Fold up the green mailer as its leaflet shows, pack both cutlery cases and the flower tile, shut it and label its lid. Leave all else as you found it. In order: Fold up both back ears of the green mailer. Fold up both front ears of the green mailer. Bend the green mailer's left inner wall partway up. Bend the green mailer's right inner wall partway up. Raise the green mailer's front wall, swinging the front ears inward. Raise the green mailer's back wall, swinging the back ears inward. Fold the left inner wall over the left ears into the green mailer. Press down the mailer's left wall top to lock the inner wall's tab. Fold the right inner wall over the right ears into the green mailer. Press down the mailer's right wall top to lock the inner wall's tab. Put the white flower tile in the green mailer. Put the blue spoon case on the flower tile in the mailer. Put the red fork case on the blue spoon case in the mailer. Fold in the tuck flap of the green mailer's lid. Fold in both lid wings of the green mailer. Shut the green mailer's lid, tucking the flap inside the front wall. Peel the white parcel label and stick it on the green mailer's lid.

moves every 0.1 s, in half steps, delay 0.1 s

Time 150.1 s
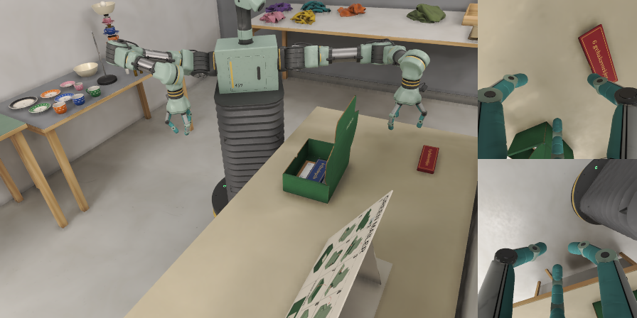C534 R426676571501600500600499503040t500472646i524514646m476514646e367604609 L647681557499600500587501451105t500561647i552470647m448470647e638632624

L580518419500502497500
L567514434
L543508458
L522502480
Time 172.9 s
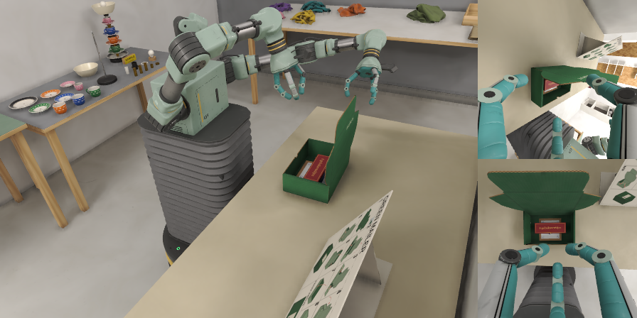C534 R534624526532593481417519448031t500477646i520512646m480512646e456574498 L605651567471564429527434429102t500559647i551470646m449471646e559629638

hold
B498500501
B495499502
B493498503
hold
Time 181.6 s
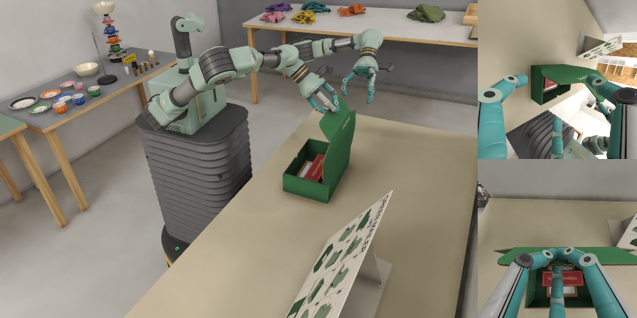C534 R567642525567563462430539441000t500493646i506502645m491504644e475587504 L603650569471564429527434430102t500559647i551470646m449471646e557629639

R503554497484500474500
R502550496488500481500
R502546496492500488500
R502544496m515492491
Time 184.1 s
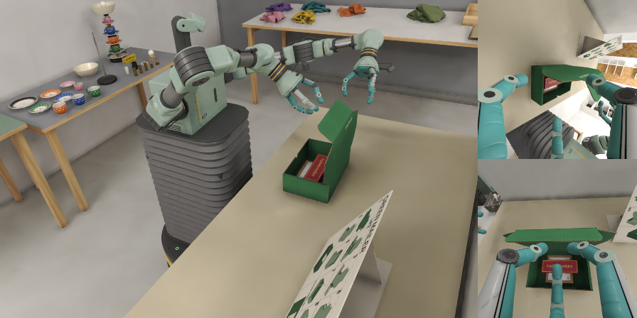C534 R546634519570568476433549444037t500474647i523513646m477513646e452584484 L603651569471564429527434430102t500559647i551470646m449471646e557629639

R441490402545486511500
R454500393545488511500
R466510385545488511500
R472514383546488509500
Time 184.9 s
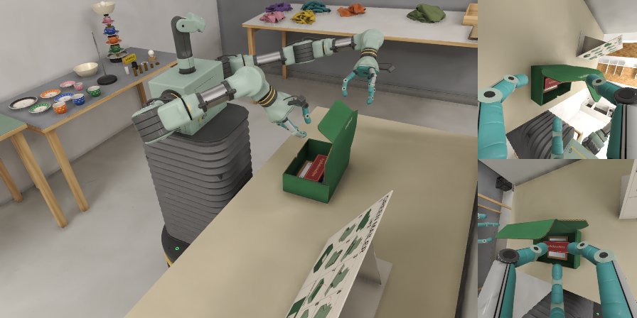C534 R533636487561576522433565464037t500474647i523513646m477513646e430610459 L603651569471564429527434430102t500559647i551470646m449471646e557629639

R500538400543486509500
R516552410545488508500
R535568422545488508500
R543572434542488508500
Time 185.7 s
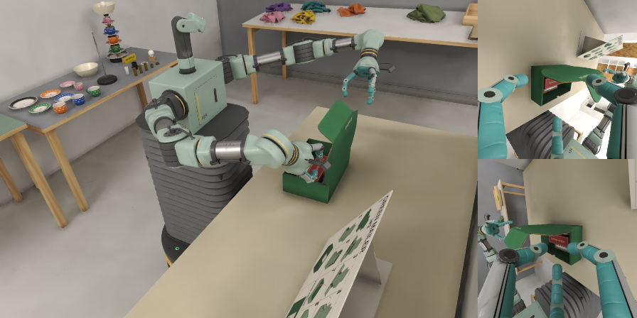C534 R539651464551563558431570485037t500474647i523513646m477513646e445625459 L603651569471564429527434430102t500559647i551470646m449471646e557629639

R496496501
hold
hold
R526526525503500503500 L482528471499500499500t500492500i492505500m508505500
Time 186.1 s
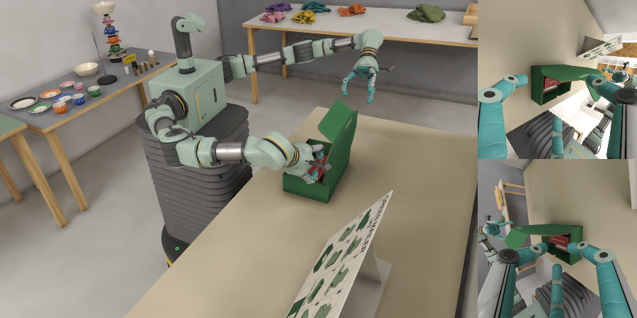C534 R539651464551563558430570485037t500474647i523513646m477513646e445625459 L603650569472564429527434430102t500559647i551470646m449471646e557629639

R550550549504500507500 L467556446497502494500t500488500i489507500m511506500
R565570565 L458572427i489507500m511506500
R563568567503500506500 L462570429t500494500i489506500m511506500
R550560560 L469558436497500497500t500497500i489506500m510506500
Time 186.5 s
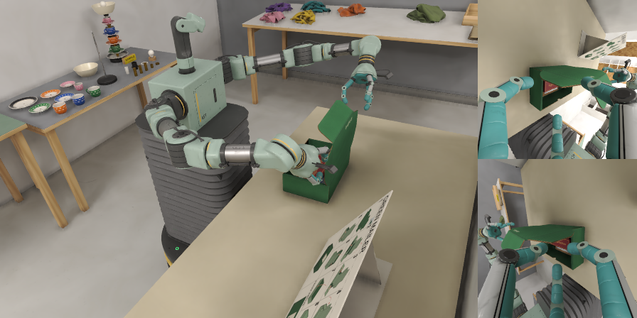C534 R548660472549564560428568486037t500474647i523513646m477513646e453629461 L598660559472565429525433430077t500547647i540477646m461477646e558637641

R537550553e538526514 L470548443t500489500i490506500m510506500
R522532536e526516511 L476532462t500488500i490506500m510506500
R512518522e519508509 L485518481t500488500i490506500m510506500
Lt500488500i496502500m504503500
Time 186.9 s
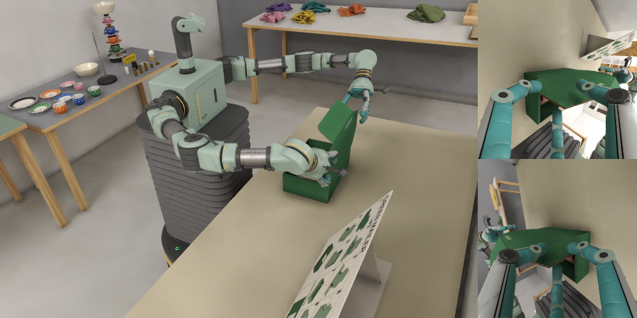C534 R553666478548564560428568486037t500474647i523513646m477513646e456632463 L595666552473564428524433430054t500537647i529483646m471483646e558642640

L497500500t500494500i496502500m504503500
Lt500494500i497502500m503502500
R496496501 Lt500498499i496502499m504502499
Rt500505500i496498500m504498500 Lt500496500i498501500m502501500
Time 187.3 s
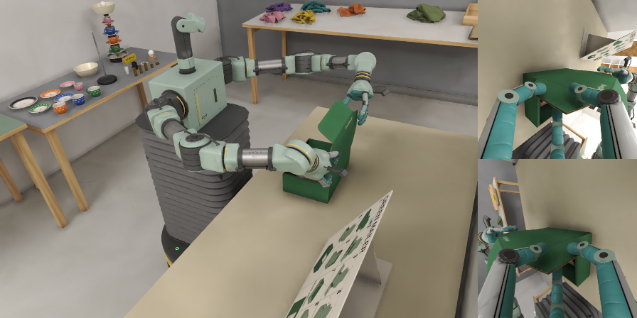C534 R553667478548564560428568486037t500474647i523513646m477513646e456632463 L595667552473564428524432430039t500528647i524486646m476486646e558642639

Lt500495500i496502500m504502500
Rt500505500i496498500m504498500
Rt500505500i496498500m504498500 Lt500495500i496502500m504502500
Rt500505500i496498500m504498500 Lt500495500i496502500m504502500
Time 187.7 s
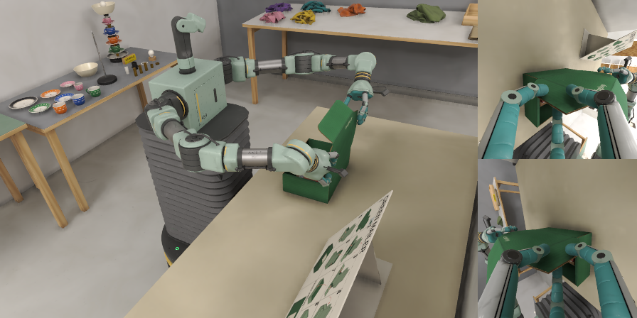C534 R553667478548564560428568486028t500479647i519511646m480511646e456632463 L595667552473564428524432430031t500523647i520488646m480488646e558642639

Rt500505500i496497500m504498500 Lt500495500i496502500m504502500
Rt500505500i496497500m504498500 Lt500495500i496502500m504502500
Rt500505500i496497500m504498500 Lt500495500i496502500m504502500
Rt500505500i496498500m504498500 Lt500495500i496503500m504502500
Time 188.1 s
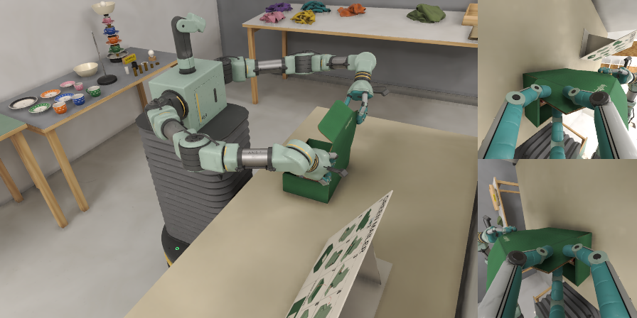C534 R553667478548564560428568486017t500485647i515508647m485509647e456632463 L595667552473564428524432430020t500517647i516490646m484491646e558642639

Rt500505500i496498500m504498500 Lt500495500i496503500m504503500
Rt500505500i495498500m504497500 Lt500495500i496503500m504503500
Rt500505500i495497500m504497500 Lt500495500i496502500m504503500
Rt500505500i495497500m504497500 Lt500495500i496502500m504502500
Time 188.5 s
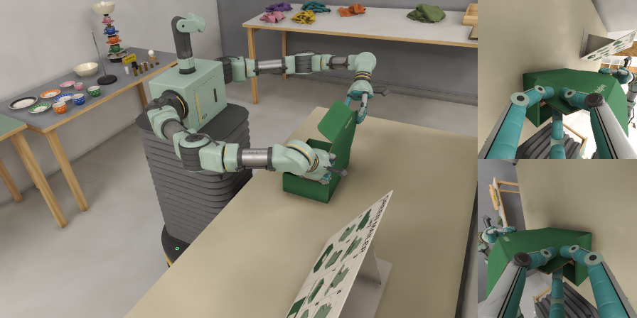C534 R553667478548564560428568486007t500491647i511506647m489506647e456632463 L595667552473564428524432430009t500511647i512493647m488494647e558642639

Rt500500499i495497500m501500500 Lt500495500i495502500m505502500
Rt500502499i496498499m502499499 Lt500500499i495503500m500500499
Rt500506497i494497496m507496496 Lt500501499i495503499m500500499
Rt500511495i489495493m512492493 Lt500497498i497501498m503502498
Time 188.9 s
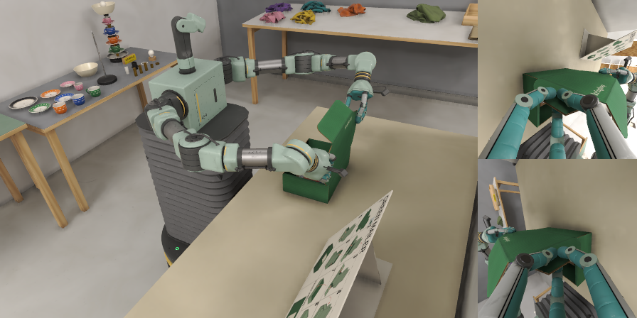C534 R553667478548564560428568486002t500493647i507504647m490506647e456632463 L595667552473564428524432430004t500509647i508496647m489494647e558642639

Rt500512493i486493490m515491490 Lt500492497i493503495m509505496
Rt500511494m515491491 Lt500488495i488506492m514508492
Lt500488494i486508491m516509491
R494498503 L494496503
R493498504 L491498505i487507492
R487498506499504499500 L487498509499494499500
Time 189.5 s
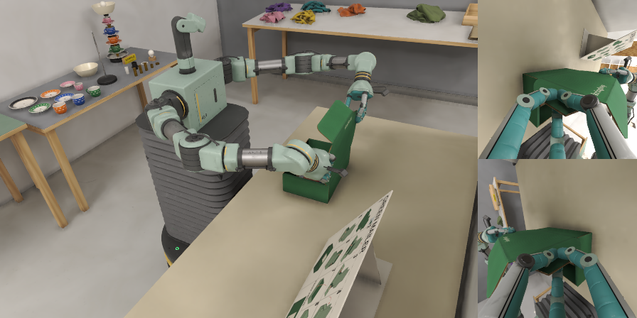C534 R553667479548564560428568486000t500494646i507503646m491506647e456632463 L595667552473564428524432430000t500506646i507497646m491494647e558642640

R483498511497512494500 L481498512496486496500
R480498513499520493500 L478498512496480496500
R480498513502526496500t500511494 L477498510496476498500
R481498515504528499500 L478498509497474503500
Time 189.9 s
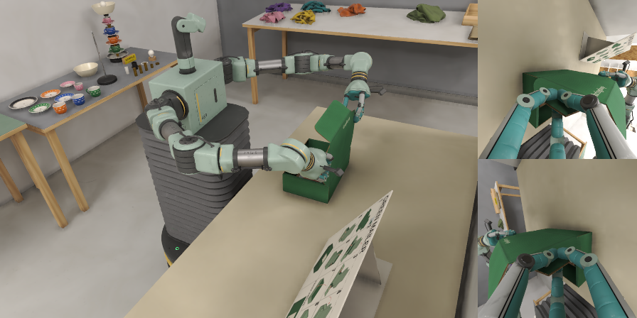C534 R551667480555563555429570491000t500494646i507503646m491506646e448632459 L592667553480563425529431434000t500506646i507497646m491494647e557645648

R485496513507528502500 L480498508497472506500
R484496515507528502500 L480496505498472507500
R485496516507528502500 L479496503498472507500
R486496518507528502500m512490492 L477496502498472507500t500489494m514511491
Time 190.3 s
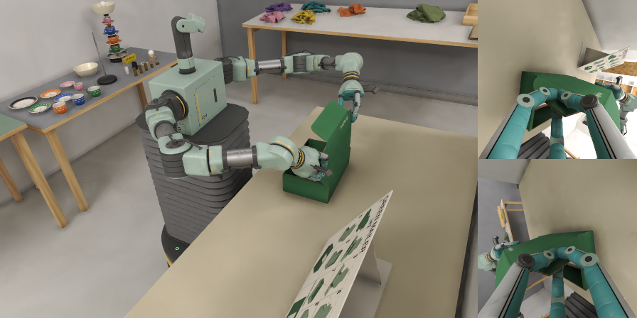C534 R549667481562562548428569505000t500495646i508503646m492507646e441632456 L590667554490562422541431440000t500506646i508497646m492493647e556648656

R488496519508526503500m512489492 L476496503497472508500m513511491
R489496521508526503500i485493491 L476498500497474508500i486506491
R489496524510526502500 L476498497497474508500m512512491
R490498525508528500500i485494491m511489492 L476498495497474508500i485505491
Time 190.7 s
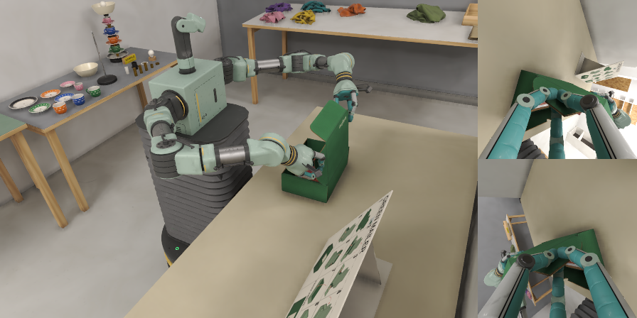C534 R547667483568561541428567519000t500495646i508503646m492507646e436630455 L588667555500561421552433448000t500506646i508497646m492493646e554649661

R492498527508528500500 L475496493497472508500m512512492
R493498525508528500500m510488492 L473496492497472508500
R495498524507528502500e497466506 L473498492497472508500
R496498522508526500500e501464507 L476498492495474507500i487507492
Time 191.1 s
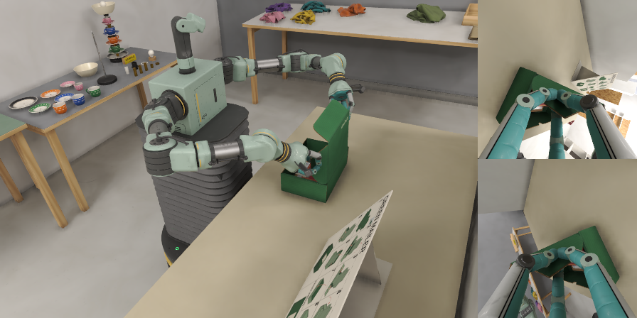C534 R546667485573560533432566531000t500495646i507504646m491506646e432627455 L585667555508560421561434457000t500505646i507496646m492494647e554649665

R496498522508526500500 L478498490495474507500
R497498524508526500500 L478498490495474507500
R497498524508526500500 L479498489494474508500
R497498524508526500500 L479498489494474508500
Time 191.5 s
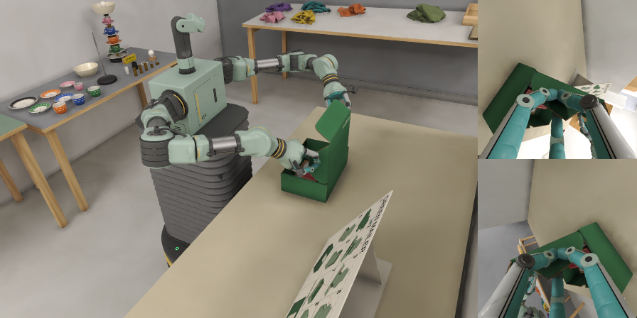C534 R545667488577559525437564544000t500495646i507504646m491506646e432620456 L583667554518559421570436468000t500506646i507497646m491494647e553650666

R497498524508526500500 L479498489494474508500
R500500527511528501500 L479498486494472511500
R501500531517536501500 L475498482491466514500m514512490
R506500533521540500500 L474500478491460517500
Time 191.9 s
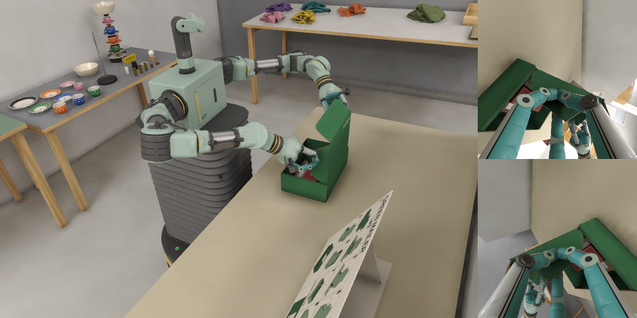C534 R545667491580558515446560559000t500495646i507503646m490506647e433620457 L580667552528557423578440483000t500506646i507497646m491494647e553651665

R508498536523542498500i487493492m515491491 L473500473489458518500
R503504536520534501500 L467504479492466518500m516510490
R488512538517520509500 L458514490499482520500
R473522538512506513500e511498503 L453524502505494517500
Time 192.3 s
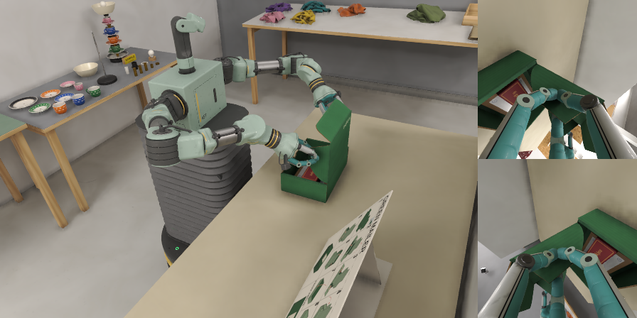C534 R546667495582557505459553574002t500494646i507503646m489507648e437623457 L577667550538557427584446502001t500506646i507497646m489493648e554652661

R467530535e503500500 L453532511506502513500
R465538532 L455538513
R466542528 L458544514
R471546524 L463546512
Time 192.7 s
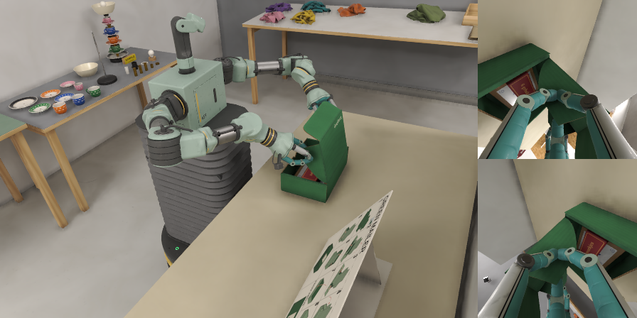C534 R540672500580560506458548577002t500495646i505504646m487506649e436624456 L570672552535560429587451502002t500506646i505496645m487494649e554654662

R474546519 L467548511
R478546515 L474546510
R481544509 L480544510
R484538506 L485538511
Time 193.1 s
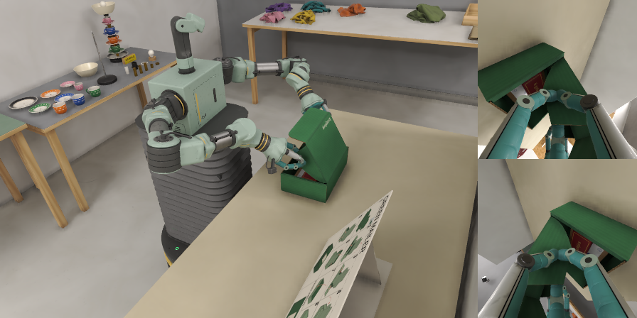C534 R536678503579560507457548577002t500495645i505505646m487506649e435629455 L565678554535561428588452502001t500505645i505495645m487494649e552658665

R489532502 L491532508e494514511
R493520501 L495522507e495510507
R497512500 Le498504504
R499506499
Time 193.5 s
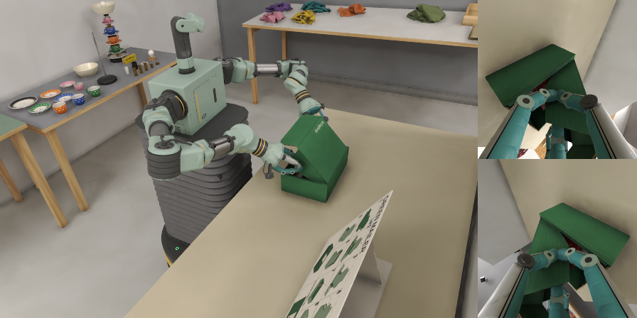C534 R534683503579561507457548577001t500495645i505505646m487506649e435632455 L564683556534561428588452501001t500505645i505496645m488494649e551660667

hold
Rm518490489
hold
Rt500509496i489493493m517491490 Lt500491496i489507493
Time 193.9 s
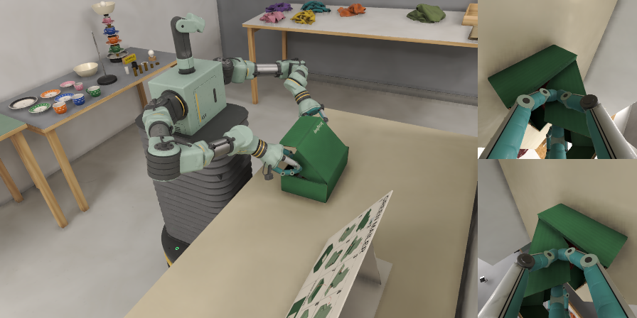C534 R534683503579561507457548576001t500495646i505504646m487506649e434632455 L564683556534561428588452501001t500505646i506496646m488494649e551660667

Rt500508496i491493494m515492491 L499502499t500505501i502500499m506502495
Rt500507497i492494495m514493492 Lt500526503i526486503m481488499
Rt500506497i493495495 Lt500545502i542477501m464478498
Ri493495496m513493493 Lt500548500i540477501m462477499
Rt500505497i494495496 L499498501i529483497m475485498
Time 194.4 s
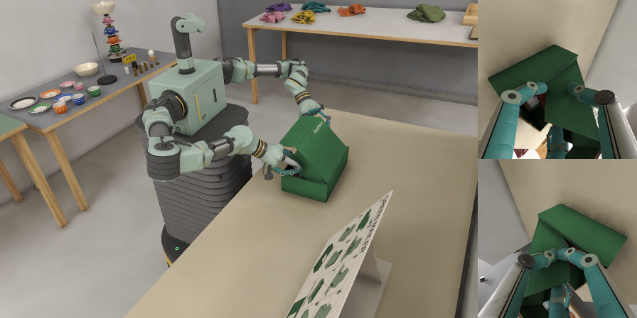C534 R534683503579561507457548576002t500495646i506505646m487506649e434632455 L564683556534561428588452501070t500545649i534483647m460477648e552660667

Rm512494493 Lt500514498i523484498
Lt500503499i513491498
Rt500505498m512494494 Li502498500
Li497502501
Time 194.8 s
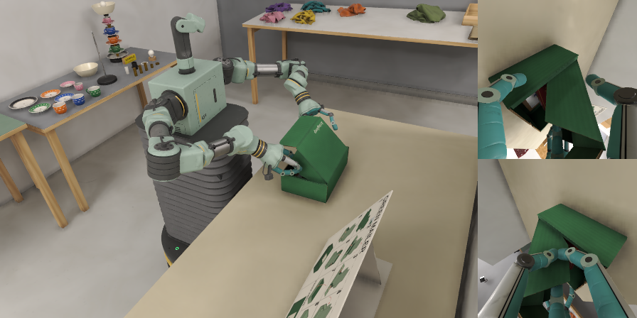C534 R534683503579561507457548576002t500495646i506504646m487506648e434632455 L564684556534561429588452501102t500558646i553469646m450471646e551660667

Ri494496497
L496498504
L490498507
L481498512
L474496519
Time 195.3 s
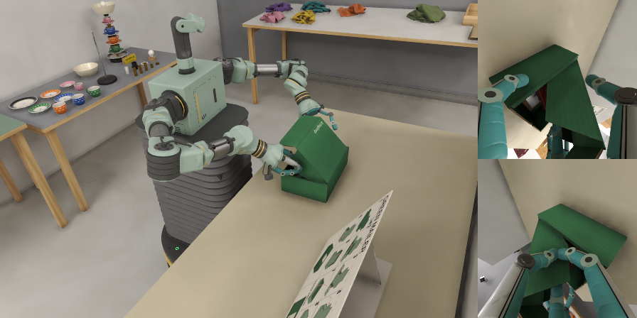C534 R534683503579561507457548576002t500495646i506505646m487506649e434632455 L563684557534561428588452501100t500558646i551471647m450471646e551660667

L466496525
L465496529
L471494540
L485492552
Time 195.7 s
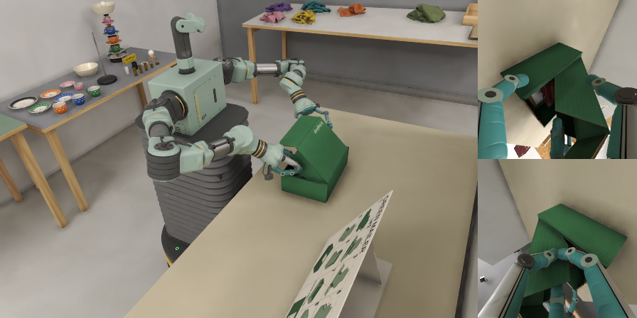C534 R534683503579561507457548576002t500495646i506505646m487506649e434632455 L558684560534561428588452501100t500558646i551471647m450471646e550660671

L507486567499504501500
L529482571497508500500e460472590
L550486555494520503500
L562492527491532502500
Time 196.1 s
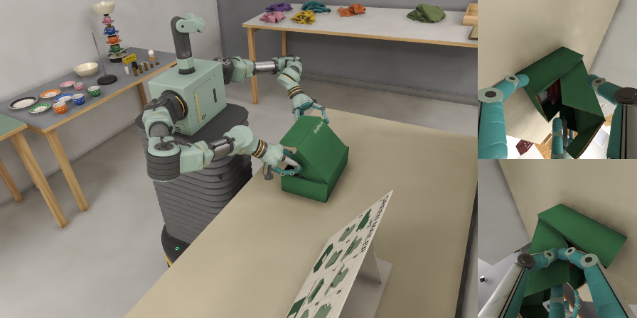C534 R534683503579561507457548576002t500495646i506505646m487506649e434632455 L561682571531561427588452498100t500558646i551471647m450471646e544656683

L571498503489540502500
L575500494486544502500
L577500489486544502500
L576500488486544502500
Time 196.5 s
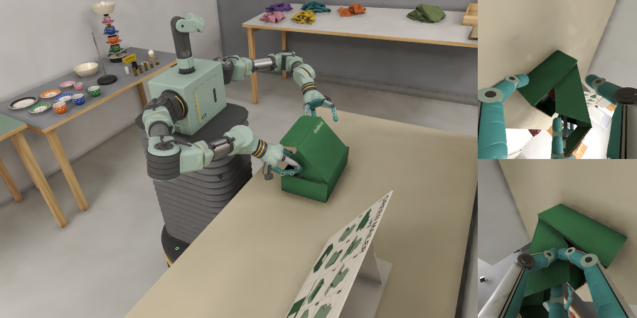C534 R534683503579561507457548576002t500495646i506505646m487506649e434632455 L570682571515557419587453483100t500558646i551471647m450471646e543655686

L575500481486544502500
L572498472484544501500
L573496450484544501500
L570496428484544501500
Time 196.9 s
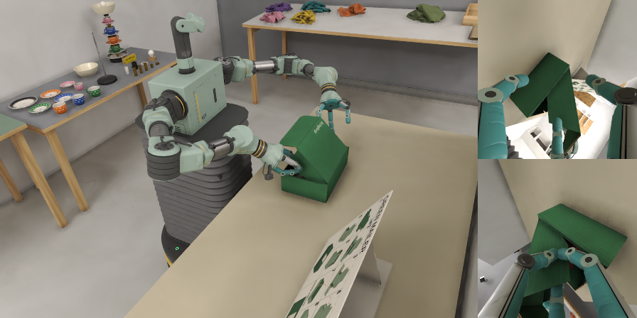C534 R534683503579561507457548576002t500495646i506505646m487506649e434632455 L582682568494551414581453466100t500558646i551471647m450471646e548660675

L565494414487540501500
L557494411490536501500
L545496413492530500500
Rm512495494 L525496415492524500500
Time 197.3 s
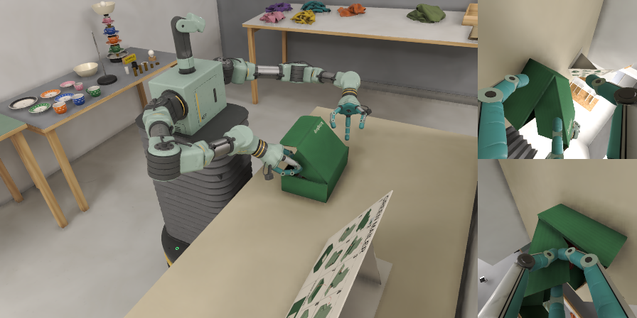C534 R534683503579561507457548576002t500495646i506505646m487506649e434632455 L592682555474545415573451452100t500558646i551471647m450471646e555660649

L504498418494516500500
L481500423
L468502429
L461502436
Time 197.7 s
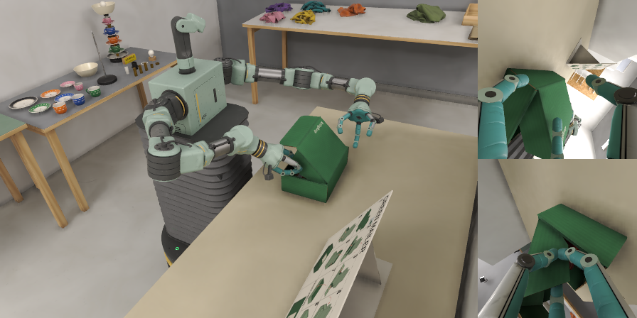C534 R534683503579561507457548576002t500494646i506504646m487506649e434632455 L592682541466542416568450447100t500558646i551471647m450471646e556659633

L461504446
L466508463
L473514479
L479518495
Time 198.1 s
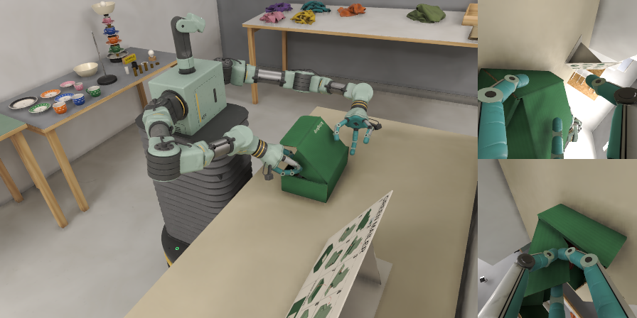C534 R534683503579561507457548576002t500494646i506504646m487506649e434632455 L586684533466542416568450447100t500558646i551471647m450471646e556661631

L484516504
hold
hold
Li499499500
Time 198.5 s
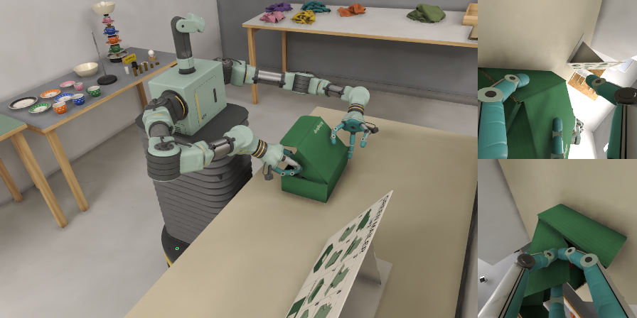C534 R534683503579561507457548576002t500494646i506504646m487506649e434632455 L585686533466542416568449447100t500558646i551472647m450471646e555663633

L496500501i499498500
hold
Rm511495494 Li499497500
Rt500500499i498498498m508497495 Lm501499501
R499500501t500491500i506503500m500501497
Rt500484500i513506500m494505498 Li499497500
Rt500484501i513508501m493506499
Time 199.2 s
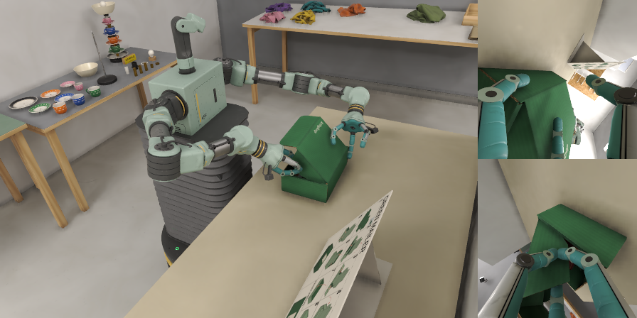C534 R534684503579561507456548576007t500490646i509504645m487506647e434632455 L585686533466542416568449447100t500558646i550472647m449472647e555663633

Ri512508501m493505500 Li499497500
Ri508506501
Rt500499500i502502500m499501500
Ri499499500 Lm502498499
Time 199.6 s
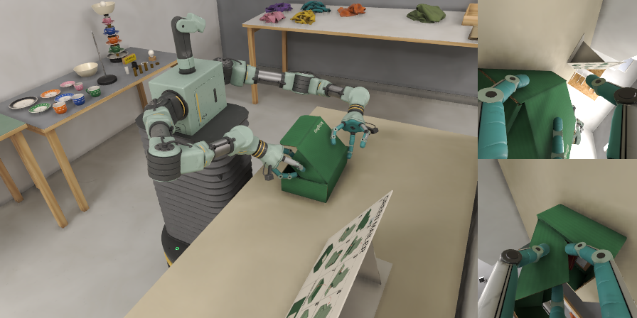C534 R534684503579561507456548576032t500477647i522513647m480512646e434633455 L585686533466542416568450447100t500558646i550471647m449472647e555663633

R496498504
R490498507i498499500
R480496510e499496501 Li500498499
R471496513e490496498 Lm501497500
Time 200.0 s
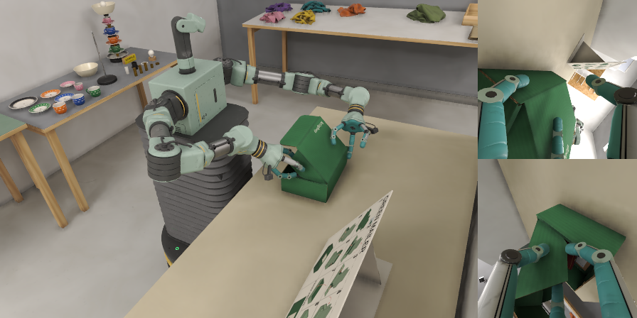C534 R533684503579561507456548576030t500477647i520512646m480512646e434633454 L585686533466542416568450447099t500558646i550471647m450472646e555663633

R462496515e483496496
R457496515
R452494506 Li500498500
R447492492 Lm500497500
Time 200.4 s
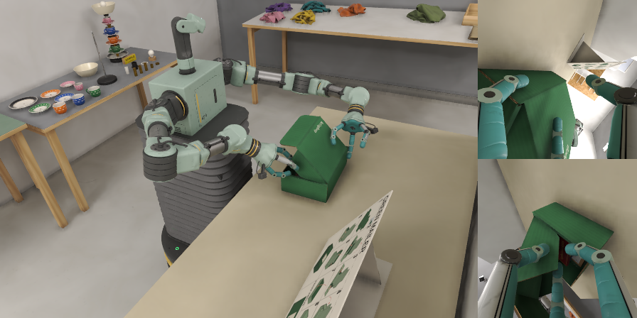C534 R527684505579561507456548576030t500477647i520512646m480512646e430632454 L585686533466542416568450447100t500558646i550470646m450471646e556663633

R445486469
R444480451e410494490
R458480454 Li500499500
R474486472 Li500499501m500497501
